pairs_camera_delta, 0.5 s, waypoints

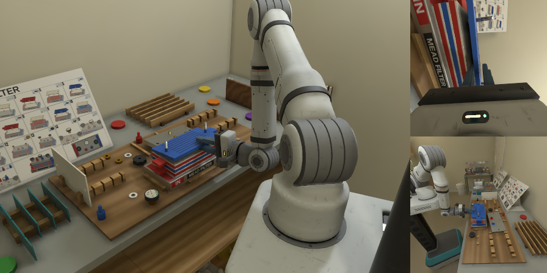R -13 21 1131, -79 -18 58, -9 -91 -41, 18. Base. Camera 703, 1 -86 -50

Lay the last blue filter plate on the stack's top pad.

position x=+18 y=+5 z=-13 rotation rx=-1.6 ry=+0.0 rz=-0.1 grip=-1 | base forward=+0 left=+0 turn_left=+0.0
